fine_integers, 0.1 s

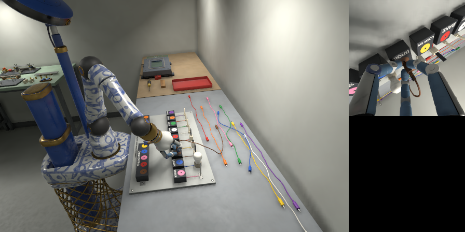R 448 -193 71, 54 31 -79, 59 53 61, 13, tips 0 -21 146, 13 0 144, -10 0 143. Base. Camera 412 -934 702, 4 85 -52, 99 -9 -7
44784,-19308,7075,11358,24037,7546,1283,0,-2062,14580,1268,1,14444,-993,48,14339,0,0,0

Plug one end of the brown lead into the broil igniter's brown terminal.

44842,-19246,6870,11357,24055,7548,1372,0,-1965,14875,1718,401,14294,-1443,448,14189,-24,-6,1
